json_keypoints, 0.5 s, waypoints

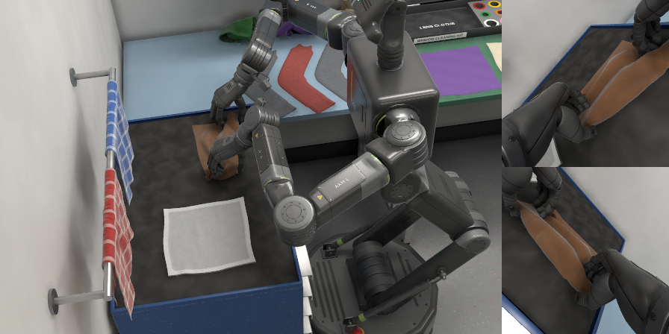R 417 -175 975, 0 0 -100, 97 25 0, 38, tips 14 17 125, 21 71 126, 4 70 125, -12 68 122, -28 74 110. L 445 16 975, 1 0 -100, -97 26 -1, 37, tips 15 -16 125, 21 -68 126, 4 -68 125, -13 -67 122, -27 -73 109. Base. Camera 474 1300 2286, -5 -70 -72, -99 13 -6
{"right": {"points": [416.9, -175.3, 1094.8, 389.1, -182.7, 974.7, 445.7, -168.0, 974.9], "thumb": [14.4, 17.1, 124.6], "index": [20.6, 70.8, 125.5], "middle": [4.1, 70.3, 124.9], "ring": [-12.0, 67.6, 122.0], "little": [-28.0, 73.7, 109.6]}, "left": {"points": [443.7, 16.1, 1095.2, 417.5, 23.6, 974.9, 472.5, 8.6, 975.5], "thumb": [14.7, -15.8, 124.9], "index": [21.1, -67.8, 125.8], "middle": [4.2, -68.0, 125.2], "ring": [-12.8, -66.9, 122.0], "little": [-27.5, -72.9, 109.4]}, "base": [0.0, 0.0, 0.000]}

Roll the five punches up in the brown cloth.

{"right": {"points": [417.4, -175.9, 1092.1, 398.7, -181.1, 972.0, 436.9, -171.1, 972.1], "thumb": [14.8, 26.1, 124.8], "index": [20.6, 60.5, 125.7], "middle": [4.1, 61.7, 125.5], "ring": [-12.0, 55.8, 122.1], "little": [-27.4, 64.1, 109.6]}, "left": {"points": [444.3, 16.1, 1092.2, 429.0, 20.7, 972.0, 462.8, 11.6, 972.4], "thumb": [14.6, -27.6, 124.0], "index": [21.1, -55.3, 125.7], "middle": [4.2, -58.2, 125.3], "ring": [-12.8, -55.1, 121.1], "little": [-27.6, -63.2, 109.4]}}
